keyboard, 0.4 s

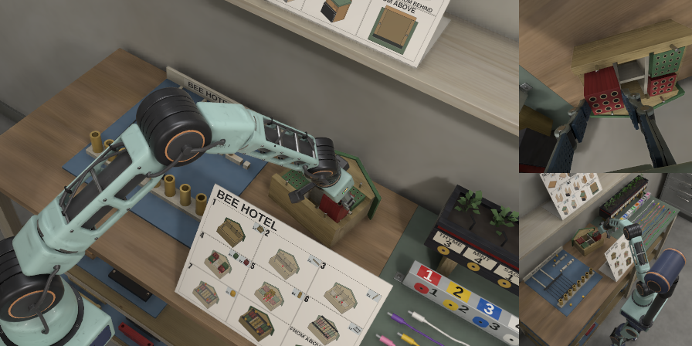R 288 1045 788, 34 87 35, -71 -1 70, 55. Base. Camera 1201, 7 78 63, 100 -9 0

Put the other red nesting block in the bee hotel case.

> f38 x10
